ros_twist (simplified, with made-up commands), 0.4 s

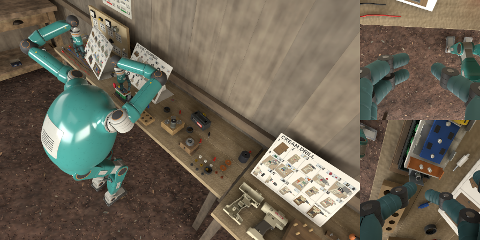R 347 79 123, 17 -8 -98, 89 44 11, 39, tips 0 -13 146, 12 74 147, -12 13 146. L 259 466 236, 0 0 -100, -2 -100 0, 27, tips 0 23 145, 12 -21 146, -12 -21 147. Base. Camera -307 -892 1075, 56 40 -73, 68 -73 11

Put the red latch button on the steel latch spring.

right_twist: {linear: {x: -0.002, y: -0.010, z: 0.044}, angular: {x: 0.00, y: 0.00, z: 0.00}}
right_gripper: {position: 0.039}
right_thumb: {thumb_x: 0.000, thumb_y: 0.000, thumb_z: 0.000}
right_index: {index_x: 0.000, index_y: 0.000, index_z: 0.000}
right_middle: {middle_x: 0.000, middle_y: 0.000, middle_z: 0.000}
left_twist: {linear: {x: 0.024, y: -0.035, z: -0.023}, angular: {x: 0.00, y: 0.00, z: 0.26}}
left_gripper: {position: 0.027}
left_thumb: {thumb_x: 0.000, thumb_y: 0.000, thumb_z: 0.000}
left_index: {index_x: 0.000, index_y: 0.000, index_z: 0.000}
left_middle: {middle_x: 0.000, middle_y: 0.000, middle_z: 0.000}
cmd_vel: {linear: {x: 0.000, y: 0.000}, angular: {z: 0.000}}
